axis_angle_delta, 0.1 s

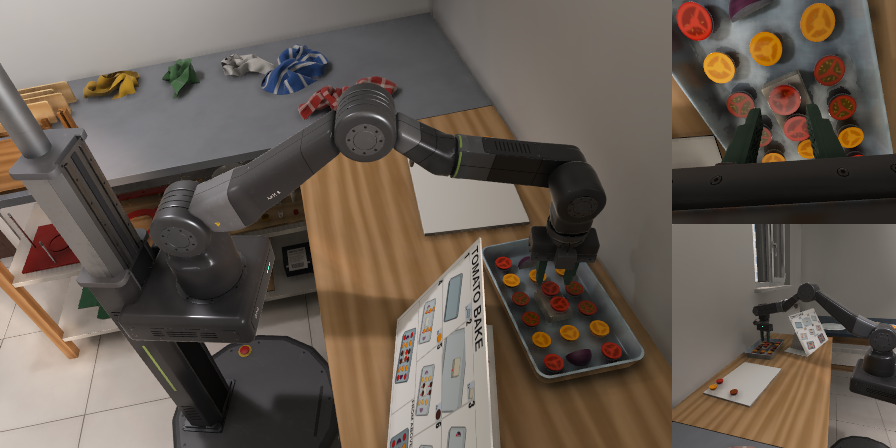R 789 -28 87, 0 0 -100, 100 -4 0, 40. Base. Camera 540 -705 938, -17 69 -71, 99 11 -13

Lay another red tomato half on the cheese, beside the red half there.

position: -0.4 -2.0 4.1; rotation: 0.00 0.01 -1.00 3.5; gripper: 8.0
base: 0.0 0.0 0.0
